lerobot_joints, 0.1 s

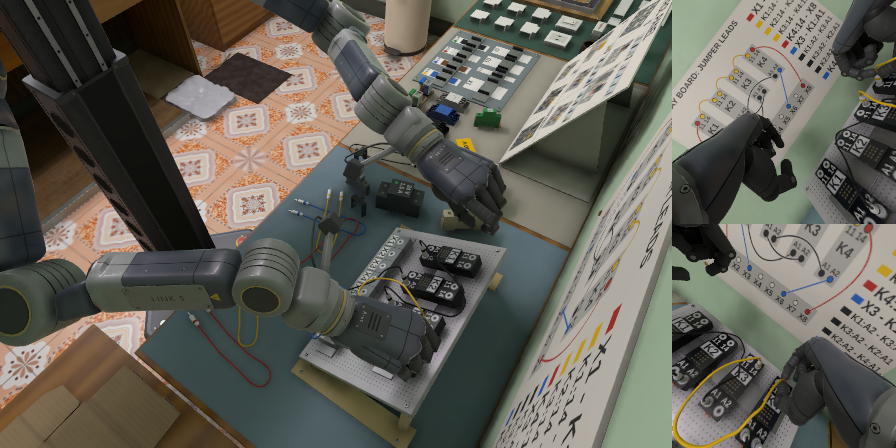R joints 27 52 -65 71 32 -42 25, 677 -85 134, 28 19 -94, 92 22 32, 0, tips 17 34 107, 20 48 102, 6 44 69, -10 41 61, -22 39 55. L joints 36 51 -75 83 1 -35 33, 677 109 188, 63 3 -78, -72 40 -56, 10, tips 18 -30 106, 18 -65 108, 6 -44 74, -10 -40 66, -21 -39 59. Torso joints 613. Base. Camera 746 -315 734, -37 46 -80, 82 58 -5
{"right_j1.pos": 27.4, "right_j2.pos": 52.2, "right_j3.pos": -64.7, "right_j4.pos": 70.8, "right_j5.pos": 31.5, "right_j6.pos": -42.3, "right_j7.pos": 25.3, "right_grip.pos": 0, "right_thumb_x.pos": 17.1, "right_thumb_y.pos": 33.9, "right_thumb_z.pos": 107.0, "right_index_x.pos": 20.4, "right_index_y.pos": 47.6, "right_index_z.pos": 102.3, "right_middle_x.pos": 6.2, "right_middle_y.pos": 43.5, "right_middle_z.pos": 69.2, "right_ring_x.pos": -10.2, "right_ring_y.pos": 40.8, "right_ring_z.pos": 61.0, "right_little_x.pos": -21.7, "right_little_y.pos": 39.5, "right_little_z.pos": 55.3, "left_j1.pos": 36.1, "left_j2.pos": 50.8, "left_j3.pos": -75.2, "left_j4.pos": 83.4, "left_j5.pos": 1.4, "left_j6.pos": -35.3, "left_j7.pos": 33.3, "left_grip.pos": 10, "left_thumb_x.pos": 17.6, "left_thumb_y.pos": -29.6, "left_thumb_z.pos": 106.2, "left_index_x.pos": 17.6, "left_index_y.pos": -64.8, "left_index_z.pos": 108.1, "left_middle_x.pos": 6.4, "left_middle_y.pos": -43.6, "left_middle_z.pos": 74.0, "left_ring_x.pos": -10.1, "left_ring_y.pos": -40.4, "left_ring_z.pos": 65.7, "left_little_x.pos": -21.3, "left_little_y.pos": -38.6, "left_little_z.pos": 59.1, "t1.pos": 612.8, "forward.pos": 0.0, "left.pos": 0.0, "turn_left.pos": 0.0}

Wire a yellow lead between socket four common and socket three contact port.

{"right_j1.pos": 26.5, "right_j2.pos": 51.8, "right_j3.pos": -65.0, "right_j4.pos": 67.3, "right_j5.pos": 32.0, "right_j6.pos": -40.6, "right_j7.pos": 24.3, "right_grip.pos": 1, "right_thumb_x.pos": 18.1, "right_thumb_y.pos": 45.8, "right_thumb_z.pos": 102.0, "right_index_x.pos": 20.4, "right_index_y.pos": 43.5, "right_index_z.pos": 103.4, "right_middle_x.pos": 6.2, "right_middle_y.pos": 43.5, "right_middle_z.pos": 68.2, "right_ring_x.pos": -10.4, "right_ring_y.pos": 40.8, "right_ring_z.pos": 61.2, "right_little_x.pos": -20.7, "right_little_y.pos": 40.5, "right_little_z.pos": 54.4, "left_j1.pos": 35.5, "left_j2.pos": 51.0, "left_j3.pos": -74.9, "left_j4.pos": 82.6, "left_j5.pos": 1.3, "left_j6.pos": -35.0, "left_j7.pos": 33.5, "left_grip.pos": 10, "left_thumb_x.pos": 17.6, "left_thumb_y.pos": -29.5, "left_thumb_z.pos": 106.7, "left_index_x.pos": 17.2, "left_index_y.pos": -65.0, "left_index_z.pos": 108.0, "left_middle_x.pos": 6.4, "left_middle_y.pos": -43.6, "left_middle_z.pos": 73.5, "left_ring_x.pos": -10.2, "left_ring_y.pos": -40.5, "left_ring_z.pos": 65.6, "left_little_x.pos": -20.6, "left_little_y.pos": -38.8, "left_little_z.pos": 59.5, "t1.pos": 611.6, "forward.pos": 0.0, "left.pos": 0.0, "turn_left.pos": 0.0}
